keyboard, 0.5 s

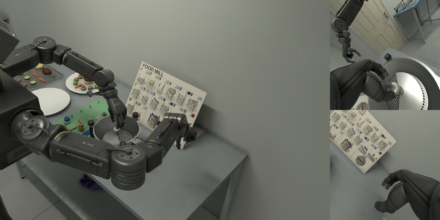R 115 851 906, 0 100 0, 59 0 81, 40, tips 13 13 104, 20 65 105, 5 66 105, -8 34 55, -18 33 50. L -167 870 1039, 2 100 -2, -63 2 78, 38, tips 13 -14 105, 20 -65 106, 5 -64 105, -8 -34 55, -18 -32 50. Base. Camera 1063, 3 60 80, 100 -5 0

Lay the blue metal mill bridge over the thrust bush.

L> r1 z3 thumb 0 6 1 index -2 -8 1 middle 0 10 -6
